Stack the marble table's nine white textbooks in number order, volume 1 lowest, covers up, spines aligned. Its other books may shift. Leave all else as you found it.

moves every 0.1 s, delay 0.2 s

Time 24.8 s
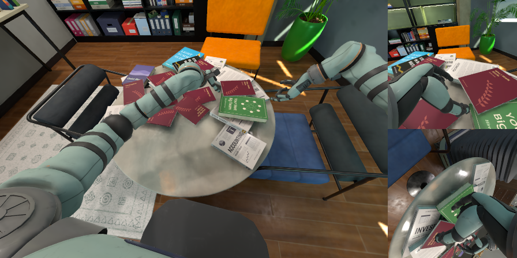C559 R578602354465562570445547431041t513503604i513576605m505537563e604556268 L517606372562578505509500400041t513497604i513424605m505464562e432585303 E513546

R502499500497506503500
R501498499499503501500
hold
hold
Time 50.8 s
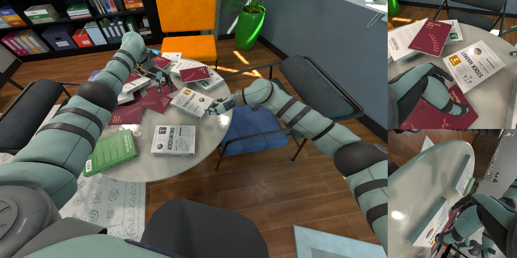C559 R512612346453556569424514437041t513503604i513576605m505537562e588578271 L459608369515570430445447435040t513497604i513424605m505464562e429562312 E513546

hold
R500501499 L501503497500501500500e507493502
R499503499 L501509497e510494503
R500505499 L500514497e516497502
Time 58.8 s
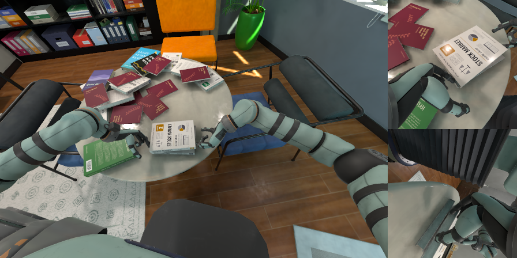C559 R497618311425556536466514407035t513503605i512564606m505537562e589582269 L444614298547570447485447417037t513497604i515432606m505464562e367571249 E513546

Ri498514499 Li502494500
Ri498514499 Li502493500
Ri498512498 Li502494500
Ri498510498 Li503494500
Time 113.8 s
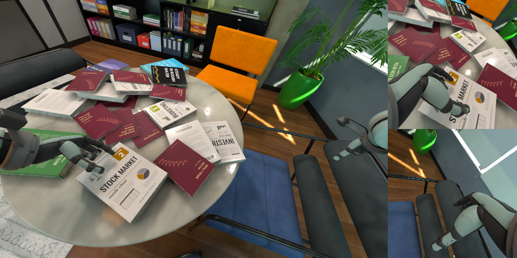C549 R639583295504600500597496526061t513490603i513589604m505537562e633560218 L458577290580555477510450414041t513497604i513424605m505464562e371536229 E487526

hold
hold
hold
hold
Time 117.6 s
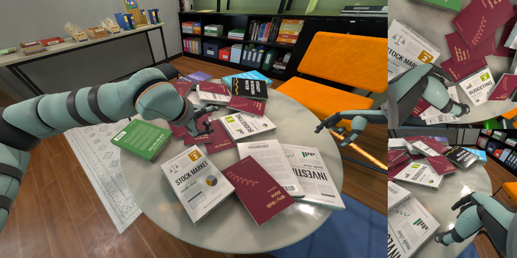C546 R592583316448580470486526595041t513503604i513576605m505537563e613573240 L507566322581528552517404524041t513497604i513424605m505464562e406539291 E510523

R477498526503484506500 L509498507490485498500
R478498525503485506500 L509498507490485498500
R480498523503487506500 L508500507490485497500
R485498517502491504500 L507503506490485497500
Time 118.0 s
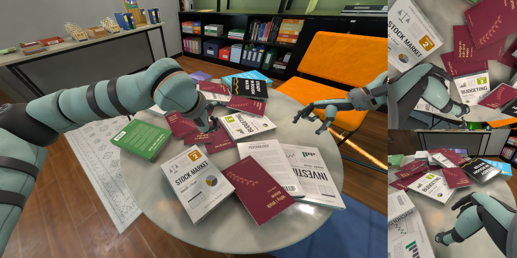C546 R582583328449576459459520589041t513503604i513576605m505537563e600567257 L511566326568534564506409542041t513497604i513424605m505464562e414539294 E510523

R489498508501494502500 L506505504490485497500
R494498501501497500500 L506507503490485497500
L505509503490485497500e513505503
L505510503490485497500
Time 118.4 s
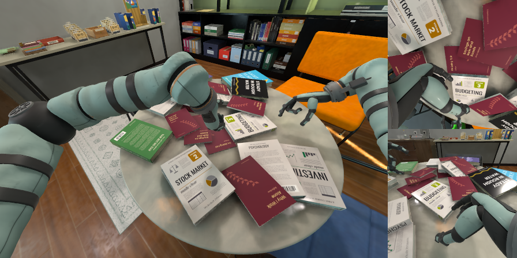C546 R576582336450573453444514582041t513503604i513576605m505537563e587553270 L514568330554543573491417555041t513497604i513424605m505464562e421540296 E510523

R499498495500500500500 L505509503490485497500
R498498495 L504509503490485498500
L503508503491487498500
L503505502494490498500
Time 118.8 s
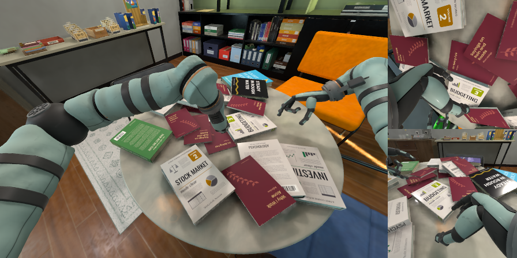C546 R575582337451573453443514581041t513503604i513576605m505537563e585551271 L516574332538553576473428564041t513497604i513424605m505464562e426543297 E510523

L502503501496493499500
L500501499498497499500
L499499499
hold
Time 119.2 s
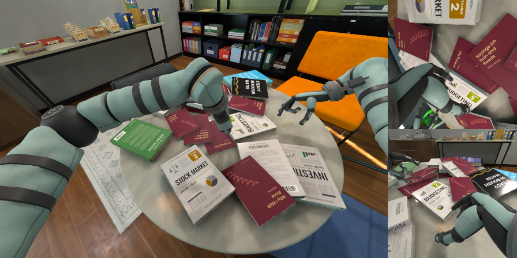C546 R575582337451573453443514581041t513503604i513576605m505537563e586551271 L517577333527560575461435566041t513497604i513424605m505464562e430545297 E510523

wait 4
L499498499
hold
L499498499
hold
L499498499
hold
R497500496 L499500499
R497505495 L499505499
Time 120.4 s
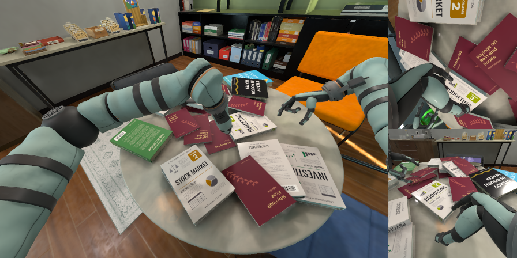C546 R575582337451573453443514581041t513503604i513576605m505537563e586551271 L517577333527560575461436566041t513497604i513424605m505464562e429545297 E510523

R497511495 L500512499
R497516495 L500517499
R498518495 L499517499
R498514496 L499514499
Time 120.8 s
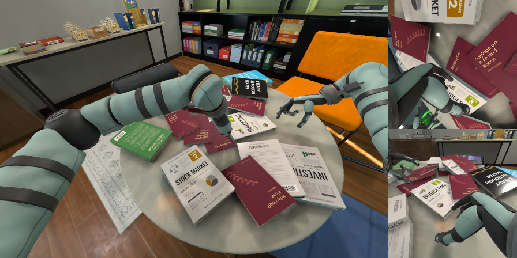C546 R575586337451573453443514581041t513503604i513576605m505537563e585553271 L517581333527560575461436566041t513497604i513424605m505464562e429547297 E510523

R497508495 L499510499
R497505495 L499506498
R497503495e499505500 L501503499
R494500495e505518495 L504500500
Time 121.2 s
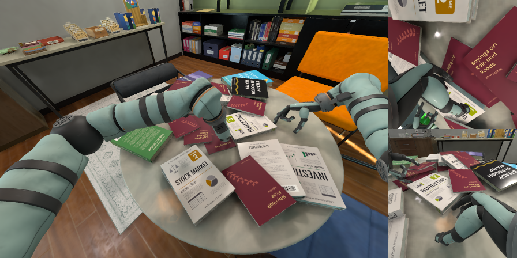C546 R575593337451573453444514581041t513503604i513576605m505537563e584553271 L517588333527560575461436566041t513497604i513424605m505464562e429551297 E510523

R492498493e508526491 L506499501
R491498493e505521492 L507499502
R491497494e502512496 L506498502
R493495495e499504499 L504495501i499497500
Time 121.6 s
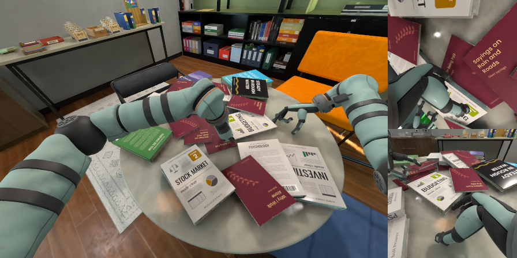C546 R573593336451574453444514581041t513503604i512575605m505537563e586560269 L519588333527561575461436566040t513497604i513426605m505464562e431551297 E510523

R495490496i503502501e498498501 L503489501
R495480495e499493502 L502480499i496495500
R495470494i504504501 L502470498i495495500
R496462493 L503462497i494495500
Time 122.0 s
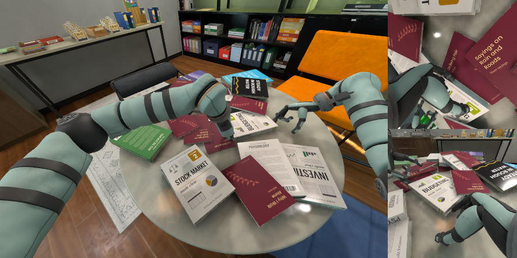C546 R572591335451574454445515582040t513503604i510573605m505537563e588563267 L520585333527561574462436566039t513497604i517427605m505464562e432549297 E510523

R497458493i505504500 L503458496i495497500
R497453493i506504500 L503454496i494498499
R496452492i506504500 L503452496i494500499
R496453492 L503453496
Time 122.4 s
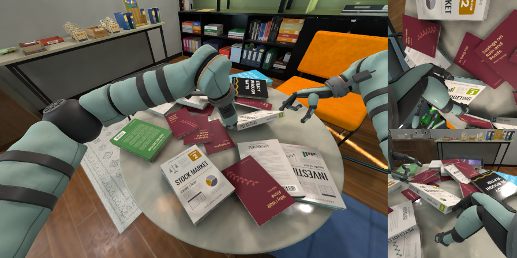C546 R573575334451574454445515582040t513503604i510574605m505537563e590559267 L520569332527561574462436566042t513497604i516422606m505464562e433541298 E510523

R497458494i506503500 L503459496i494502499
R497468495 L502469498i494503499
R496480496i506503500 L502480499i494503499
R496490496 L502489500i493502499
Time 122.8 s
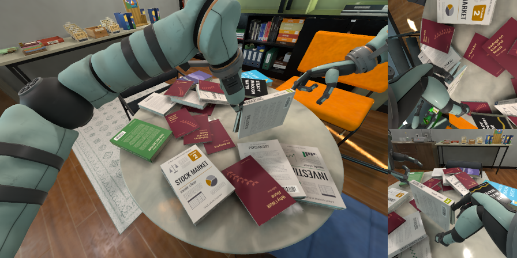C546 R573557332451574454445515582041t513503604i512576605m505537563e591549268 L521552331527561574462436567041t513497604i515423605m505464562e436530297 E510523

Ri506502501
hold
Ri507502501
Li494498499
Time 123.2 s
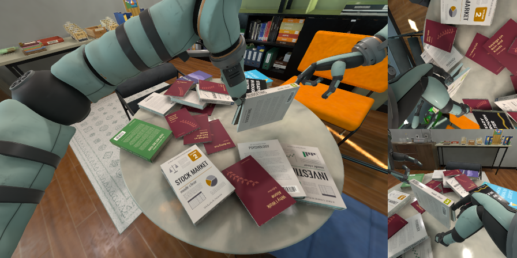C546 R573554332451574454445515582041t513503604i512576605m505537563e591545268 L521548331527561574462436567040t513497604i513426605m505464562e436527296 E510523

Ri507502500 B498502497
Ri507502500 B493507487
B485516473
Li494498500 B478525460
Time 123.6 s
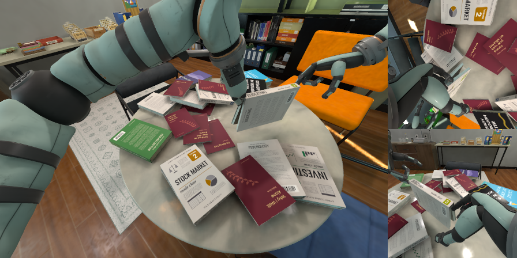C546 R573554332451574454445515582041t513503604i512575605m505537563e591545268 L521548330527561574462436567039t513497604i513426605m505464562e436526295 E510523

Ri507503500 Li494497500 B471532448
R492496494 B466538438
B464542432
B463544430
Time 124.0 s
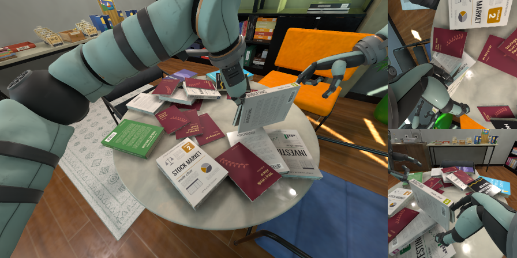C546 R573553332451574454445515582040t513503604i513574605m505537563e591545272 L520548330527561574462436567040t513497604i513425606m505464562e435526296 E510523

Ri507505500 B463543431
Ri507506500 Li494498498 B465540434
B469536441
Ri507506500 L503499501 B474530452
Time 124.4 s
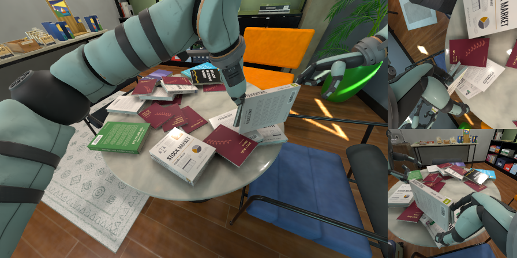C546 R573553332451574454445515582040t513503604i513574605m505537563e591545273 L521548331527561574462436567040t513497604i513425606m505464562e436527297 E510523

Ri507506500 Li493497498 B480521465
B488512479
hold
R497500499
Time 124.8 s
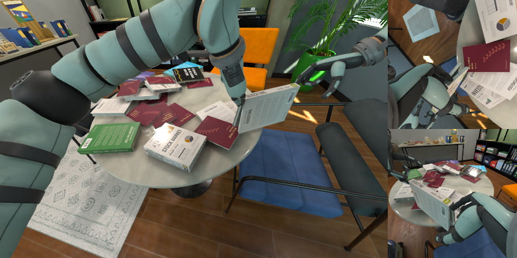C546 R574553332451574454445515582041t513503604i513575605m505537563e592545270 L521548331527561574462436567040t513497604i513424605m505464562e437527297 E510523

Ri506505501
Li494499499
Li494500500
hold
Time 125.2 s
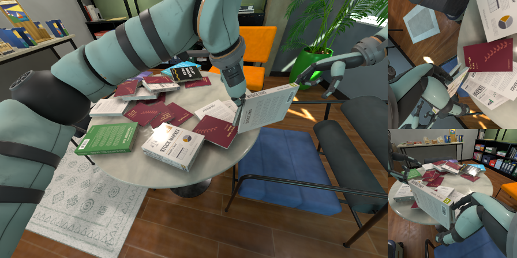C546 R573554332451574454445515582042t513503604i513577605m505537563e591545267 L520549330527561574462436567041t513497604i513423605m505464562e436526295 E510523

hold
Ri507501500
hold
hold
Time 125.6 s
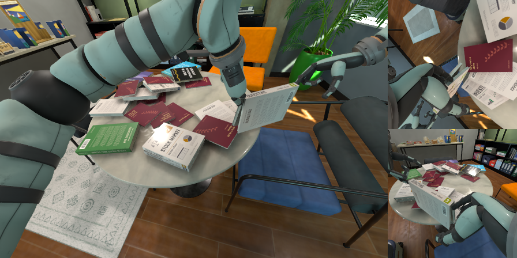C546 R574554332451574454445515582042t513503604i513578606m505537563e591545268 L521548330527561574462436567040t513497604i513425606m505464562e436527296 E510523

Ri506502500
hold
hold
hold
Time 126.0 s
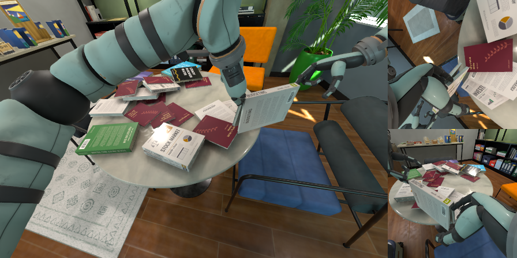C546 R573554332451574454445515582041t513503604i513575605m505537563e591545268 L521548330527561574462436567040t513497604i513425606m505464562e436527296 E510523

hold
Li494498499
Ri506504500
R491497495501499501500 L499498501501500498500
R485496494501501501500 L493499502501502498500
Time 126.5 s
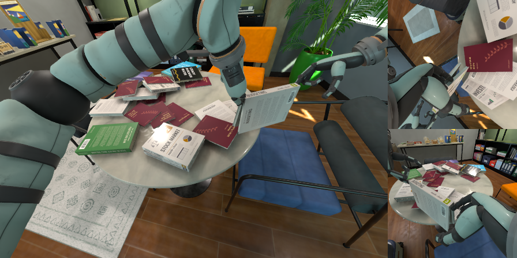C546 R573554332451574454445515582041t513503604i513575605m505537563e591545268 L521548330527561574462436567040t513497604i513425606m505464562e436527296 E510523

R477495491500504501500i506505500 L484498504501505498500i494497498
R467494488500506501500 L474496507501508498500
R460495486500508502500 L468496509500510498500
R456496485500510502500 L464496510500510498500
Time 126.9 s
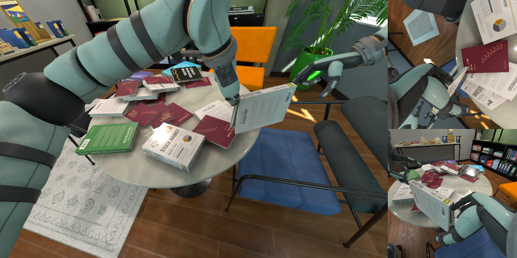C546 R569553331449574457449515585040t513503604i513575605m505537563e594550266 L516548331531561573465435568040t513497604i513424605m505464562e432527296 E510523

R454496485500510502500e498524496 L464496511501511498500
R452497484500510502500e494521499 L464497511501511499500i494500500
R452498485500510502500e492517500 L464498510500511499500
R451498485500510502500e490513503 L465499509500511498500i493501500
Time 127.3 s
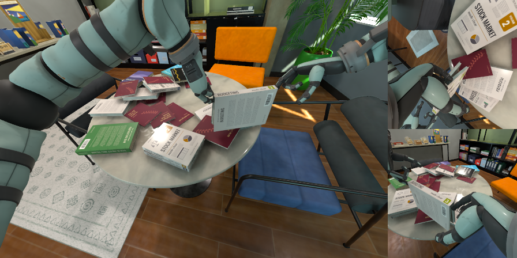C546 R553552326442575466465514592041t513503604i512576605m505537563e597561262 L501547335543561567478436573041t513497604i513423605m505464562e418529294 E510523

R451498485500510502500e488511505 L466499509500511498500
R451499486500510502500e486508508 L467499509500512498500
R450499486500510502500e483504510 L468498509500512498500
R449499486500510502500i507502500e480501512 L468499508500511498500
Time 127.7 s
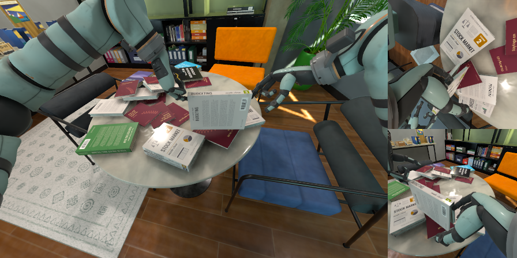C546 R534552321437574478483514598041t513503604i512576605m505537563e596566262 L484548340554561557492436576040t513497604i513424606m505464562e408529290 E510523

R450498487501509501500e477499514 L469499507500511499500
R450499487501509501500e474497515 L470500507500511499500
R455502489500509502500i507503501e475498514 L475502506500510498500
R464505491500506502500e477501511 L481505503500508498500i494499498
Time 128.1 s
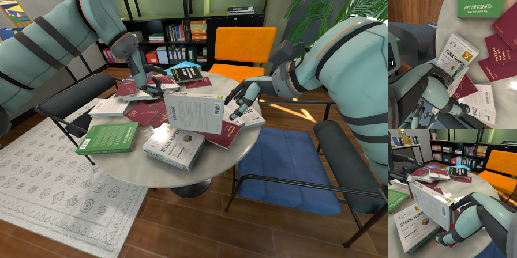C546 R514552316434575490501514599041t513503604i512575605m505537563e589566266 L469548344564561546506436577040t513497604i513425606m505464562e402528287 E510523

R475509494500503501500 L490508501500505499500
R485511497501501501500i508504500 L498510500i494498498
R492510496 L501511496
R495508494 L501508493i493497499
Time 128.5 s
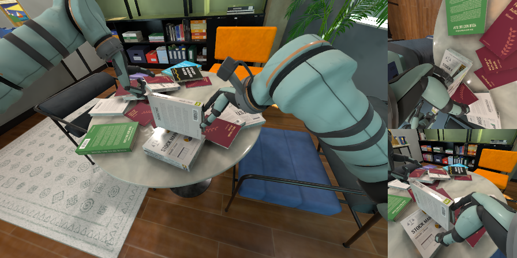C546 R499555313433574499514514598041t513503604i513575606m505537563e582564270 L459551346570561538516435575040t513497604i513426605m505464562e400527285 E510523

R494505489 L499504488i493496499
R490502484i506505500 L497502482499500498500
R487502479 L495502477i495493499
R485503475 L493503473i495491499
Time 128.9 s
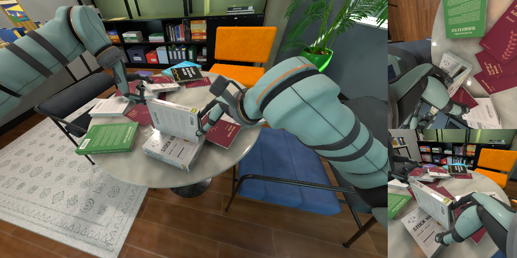C546 R497559310433574500515513598041t513503604i515575605m505537563e582567269 L456555345570561538516435574038t513497604i511428605m505464562e396529284 E510523

R484505473e492504502 L492505471i496489499
R484508472i504506500e490507501 L492509470i496488499
R485513474 L493514471i497488498
R487518477i503507500 L494518474i496490498
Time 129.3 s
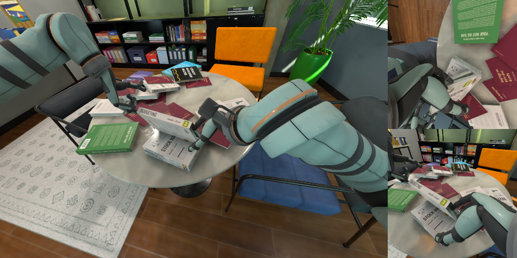C546 R493561300433574500515513598040t513503604i515574605m505537563e581567270 L452557335570560537516435574038t513497604i511429605m505464562e387530277 E510523

R490522485i503506500 L498522482
R495524495i503505500 L502524492i495497499
R499524502 L505524500i495501499
R501522506i505501500 L507522505i495504500
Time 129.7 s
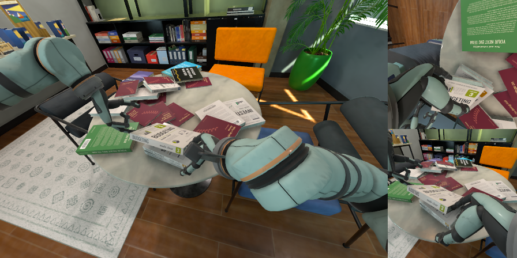C546 R488570291433574500515514598042t513503604i513578605m505537563e578572270 L448565326570560537516435574044t513497604i513417604m505464562e379532269 E510523

R501517507i505499500 L507517505i495506500
R501513505i505498500 L506512502i495506501
R500508502i505498501 L505508500i495506500
R500505500 L504505499i495505500
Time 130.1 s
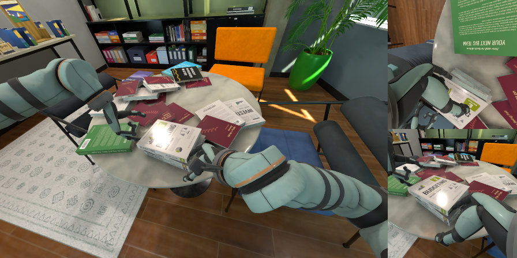C546 R489580293433574499514514598043t513503604i512579605m505537563e580580265 L448575327571561537517435575043t513497604i513419604m505464562e379536270 E510523

R500502499i505500501 L502503499i495502500
Ri503500500
R499501500 L502499499
L502499499i497497499
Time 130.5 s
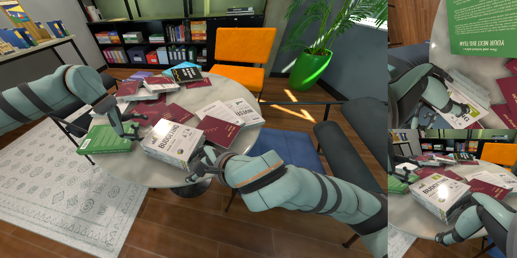C546 R490582294432574500514513598041t513503604i514576606m505537563e581583263 L449578328571560537517435575039t513497604i511427605m505464562e380537271 E510523

Li498496499
Li499495499
Ri501501500 Li499495500
R500500499i500501500 L501499499i500494500
R502500498 L499499500
R503499498e501504497 L498499500i500493499
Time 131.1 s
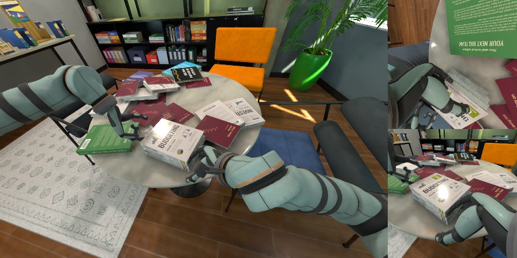C546 R490583294432574500514513598041t513503604i515575605m505537563e581583263 L448578329571560537516436575039t513497604i511427605m505464562e380537271 E510523

R504498498 L497498500i501494499
R504495498i498500500 L497495500
R503491498 L499491500i502501500
R502485498i498499500 L500485499i502503500
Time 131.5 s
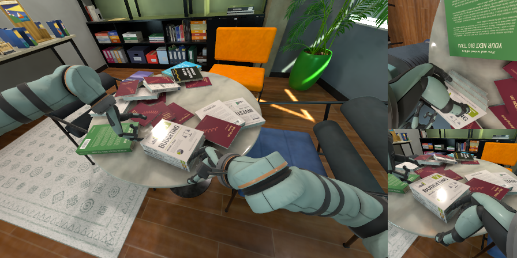C546 R491583293432574499513514598041t513503604i515576605m505537563e582584262 L447578329571560537516436575042t513497604i511422605m505464562e380537270 E510523

R502479498 L500479499i501503500
R503476498 L498476500
R504476497 L496476501
R504483497 L497482501
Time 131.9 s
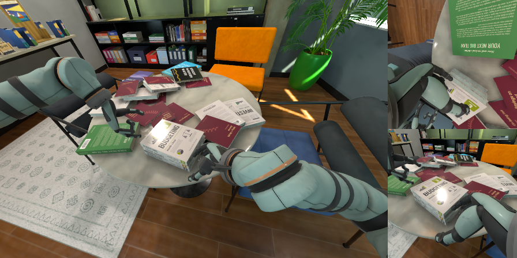C546 R492577292432574499513514598041t513503604i513576605m505537563e582579264 L447573329571560537515436575041t513497604i513423605m505464562e380535270 E510523

R503492498 L500491500
L501497499
hold
R500498499
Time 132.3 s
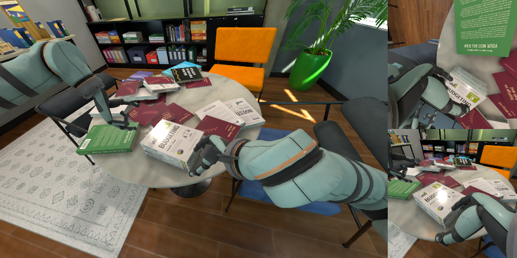C546 R493570292432574499513514598041t513503604i513576605m505537563e583573267 L445566330571560537515436575041t513497604i513424605m505464562e380533271 E510523

hold
hold
R502499498 L502499498
hold
hold
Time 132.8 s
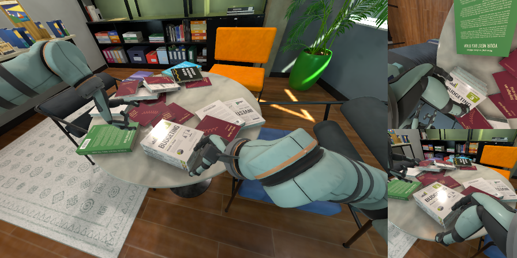C546 R493570292432574499513514598041t513503604i513576605m505537563e583573267 L445566330571560537515436575041t513497604i513424605m505464562e380533271 E510523

hold
R500493499
R500487498
R501483498
R501480499
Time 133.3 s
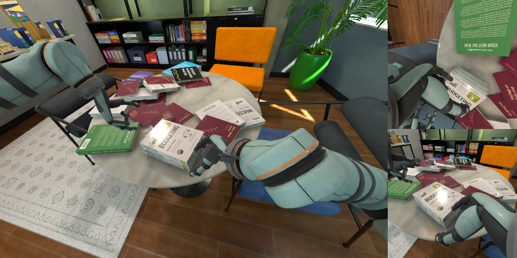C546 R493569292432574499513514598041t513503604i513576605m505537563e583572267 L446566330571560537515436575041t513497604i513424605m505464562e380533271 E510523

R501482499e498489505
R501485499e498493503
R501491499 L501498499
hold
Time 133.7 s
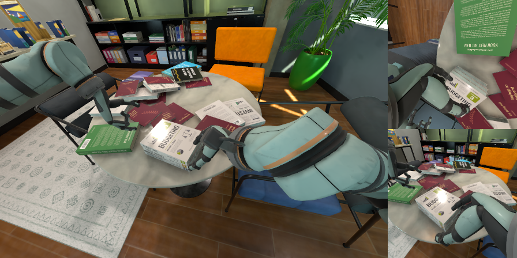C546 R493562292432574499513514598041t513503604i513576605m505537563e583566270 L446566330571560537515436575041t513497604i513424605m505464562e380533271 E510523

hold
hold
B503501503
B510502512
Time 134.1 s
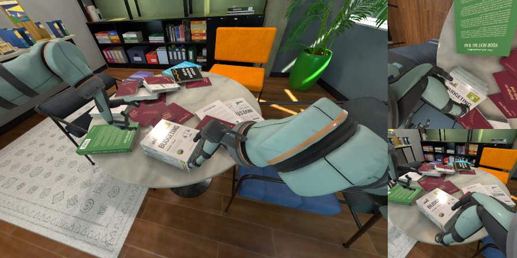C546 R493560292432574499513514598041t513503604i513576605m505537563e583564270 L446566330571560537515436575041t513497604i513424605m505464562e380533271 E510523

B521505525
B532508538
B541510548
B548512556
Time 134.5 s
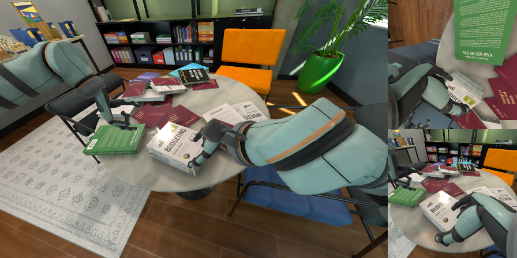C546 R493560293432573499513513598041t513503604i513576605m505537563e584565268 L446566331571560537516435575041t513497604i513424605m505464562e381534272 E510523

B552513562
B554514565
B553514564
R499498498 B550513560
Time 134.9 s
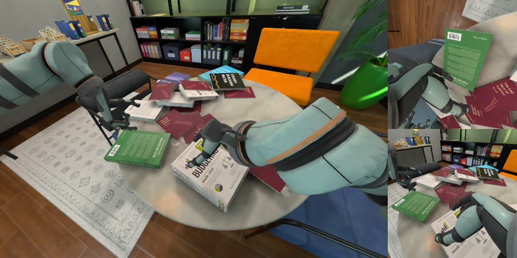C546 R493561292432574499513514598041t513503604i513576605m505537563e585564264 L446566330571560537516436575041t513497604i513424605m505464562e383533270 E510523

B545512554
B538510545
B529507534
B518504522
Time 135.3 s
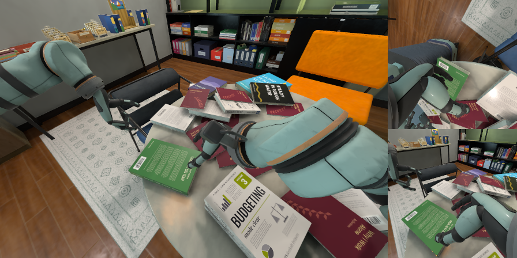C546 R493560291432574499513514598041t513503604i513576605m505537563e585564265 L446566329571560537515436575041t513497604i513424605m505464562e382533269 E510523

hold
hold
hold
hold
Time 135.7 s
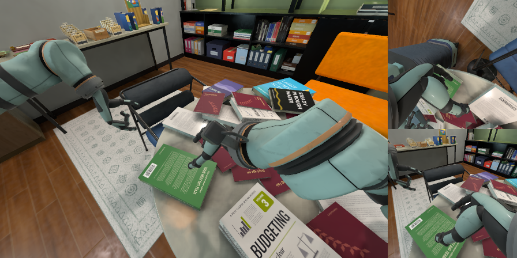C546 R493560291432574499513514598041t513503604i513576605m505537563e583563269 L446566329571560537515436575041t513497604i513424605m505464562e380533269 E510523

hold
hold
hold
hold
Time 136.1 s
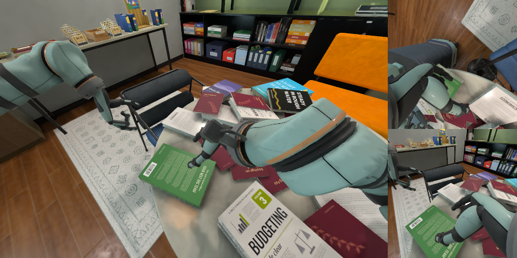C546 R493561292432574499513514598041t513503604i513576605m505537563e583564270 L446566330571560537515436575041t513497604i513424605m505464562e380533270 E510523

hold
hold
E498501
E482506
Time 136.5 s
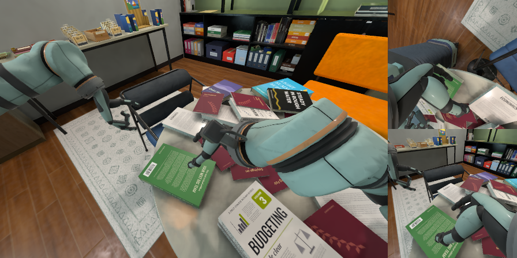C546 R493560292432574499513514598041t513503604i513576605m505537563e583564270 L446566330571560537515436575041t513497604i513424605m505464562e380533271 E510523

E452517
E420528
E399535
E396536
